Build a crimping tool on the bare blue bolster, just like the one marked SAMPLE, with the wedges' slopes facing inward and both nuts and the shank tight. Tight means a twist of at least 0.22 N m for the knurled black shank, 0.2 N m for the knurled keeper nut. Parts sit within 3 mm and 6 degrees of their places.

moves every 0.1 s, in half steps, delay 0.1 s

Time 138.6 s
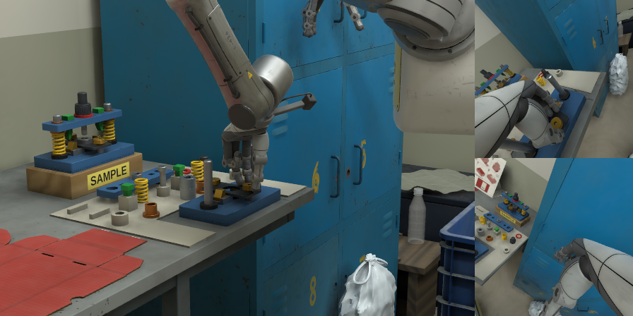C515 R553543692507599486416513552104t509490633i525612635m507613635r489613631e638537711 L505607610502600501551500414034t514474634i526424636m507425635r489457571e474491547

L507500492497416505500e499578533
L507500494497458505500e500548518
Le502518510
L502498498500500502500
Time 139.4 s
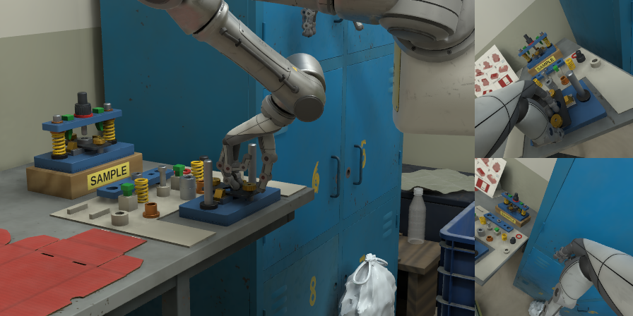C515 R553543692507599486416513552104t509490633i525612635m507613635r489613631e638537711 L505608608500600500590500457033t515473635i526424636m507425635r489457571e472507551

Li500506500m500505500
Lt501495500i500506500m500505500
Lt500498500i500506500m500505500
Lt500500499i500506500m500505500
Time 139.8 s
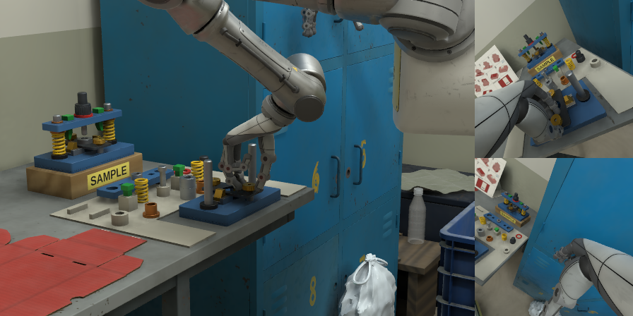C515 R553543692507599486416513552104t509490633i525612635m507613635r489613631e638537711 L505608608500600500590500457020t515468635i526432636m507431635r489457571e472507551

Lt501495499i500502499m500501499
Lt501489497i499504498m500503498r500500498
Lt502483495i499506497m499505497r500500497
Lt502484496r500500497
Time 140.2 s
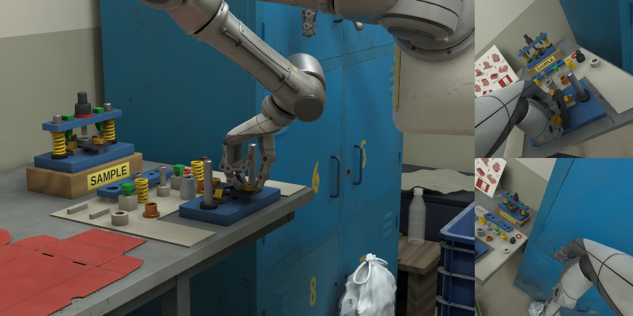C515 R553543692507599486416513552104t509490633i525612635m507613635r489613631e638537711 L505608608500600500590500457018t516467634i526433636m507432635r489457570e472507551

L500498498500524500500t501485496i498507498m500506498r500500497
L500498500500566500500t501486496r500500497e486472456
L500498500502596500500t501486496r500500497
L500498498502608500500t501485496r500500497e483466422
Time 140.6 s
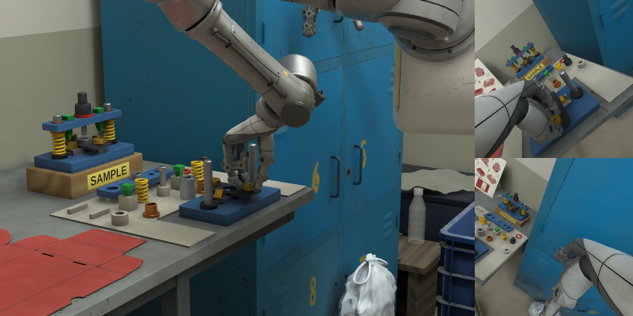C515 R553543692507599486416513552104t509490633i525612635m507613635r489613631e638537711 L505608609500600500565500424017t516467634i525434635m507433635r489457566e470503543

L500496498502610500500t501485496r500499497
L500496500500608498500t501485496r500499497
L500498500500608498500t501485495
L500498498502610498500t501484495r500499498
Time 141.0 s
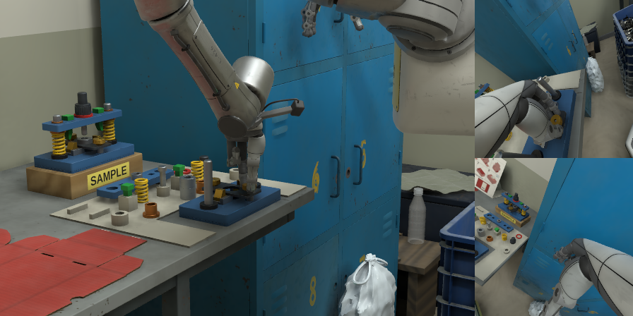C515 R553543692507599486416513552104t509490633i525612635m507613635r489613631e638538711 L505608609499600499501499400017t516467635i525435635m507433635r489456562e468498532

L500498498502608498500t501484495i500505498
L500498498502608498500t501484495r500499499
L502498500500608498500t501485496r499498499e499534533
L502496500500608498500t501485496
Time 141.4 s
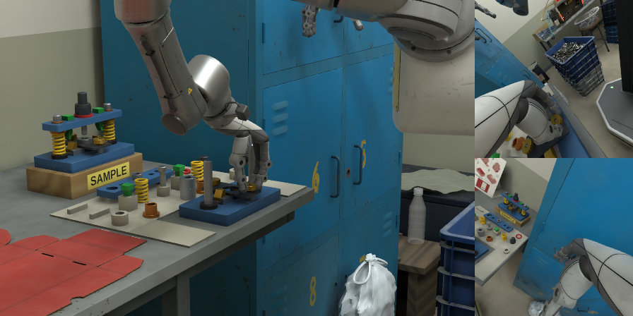C515 R553543692507599486416513552104t509490633i525612635m507613635r489613631e638538711 L505608608500600500428500431017t516467634i526434635m507433635r489454561e467501529

L502496500500608500500t501485496
L502498500500608500500t501485496
L504498499498608500500t501485496
L504496499498610500500t501486496e542502607
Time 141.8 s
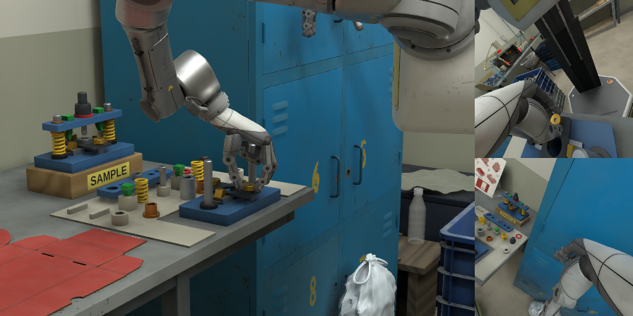C515 R553543692507599486416513552104t509490633i525612635m507613635r489613631e638537711 L505608608500600501400500503017t516466634i526434635m507432635r488453560e469506543

L504496499498610500500t501485496
L504498499498608502500t501485495
L504496499498608502500t501485495
L504496499498608502500t501486495i498507498
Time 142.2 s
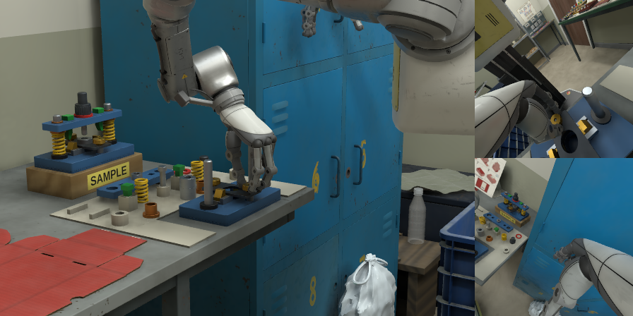C515 R553543692507599486416513553104t509490633i525612635m507613635r489613631e638537711 L505608609501600501441499581017t516466634i526434635m507432635r488453560e481505566

L503498497498608502500t501486496
L503496497498608500500t501486496e542484550
L503496497498608500500t501486496e520500524
L503496497498610502500t501485496e507512511
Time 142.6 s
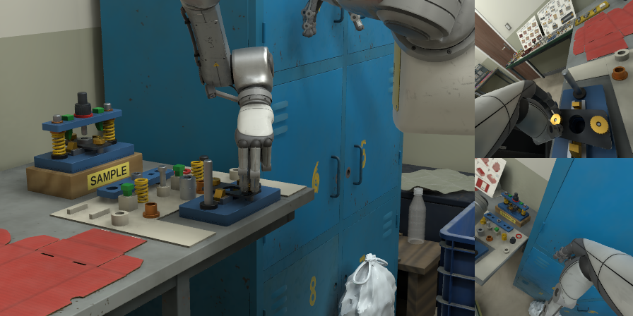C515 R553543692507599486416514552104t509490633i525612635m507613635r489613631e638537711 L505608609501600500517500598017t516466634i526434635m507432635r488453560e488503575

L502496498500610502500t501485496
L503496497500608502500t501485496e512472508
L503496497500586502500t500492498i499503499m500503499e502486498
L502496498500546502500t500500499i500499500m500501500
